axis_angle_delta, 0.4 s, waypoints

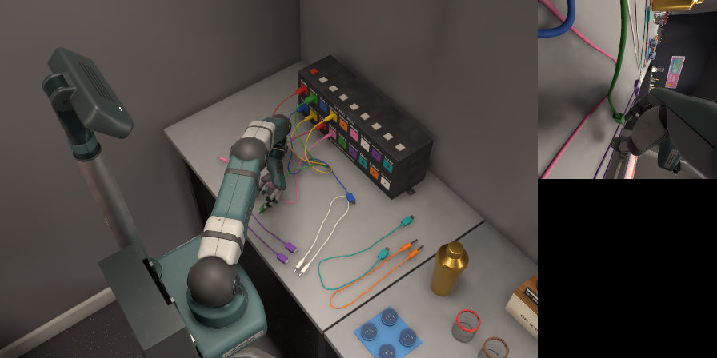R 370 331 29, -74 1 -67, -3 -100 1, 24, tips 15 20 125, 15 75 125, 6 44 74. Base. Camera -115 -640 1497, 29 55 -78, 84 -54 -6

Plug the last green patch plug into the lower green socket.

position: -0.7 1.2 -0.5; rotation: 0.16 -0.15 0.98 1.7; gripper: 2.2; thumb: 0.0 0.0 0.0; index: 0.0 -0.3 0.0; middle: 0.0 0.0 0.0
base: 0.0 0.0 0.0
